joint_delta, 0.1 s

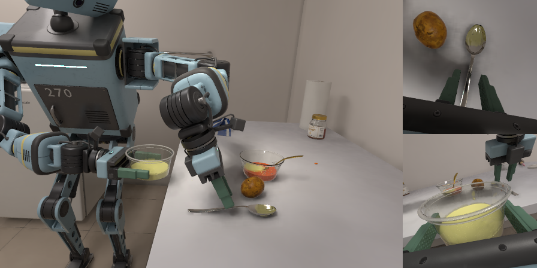R joints 76 -16 -69 60 -63 17 -84, 459 352 791, 11 99 0, 99 -11 0, 103. L joints 119 54 -93 72 63 -92 109, 598 537 789, -1 46 -89, 100 0 -1, 32. Torso joints 297. Camera 1107 474 1074, -96 1 -28, -1 100 5

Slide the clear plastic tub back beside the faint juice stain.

R503501497503499497504495 L545547509580526480442500 T499
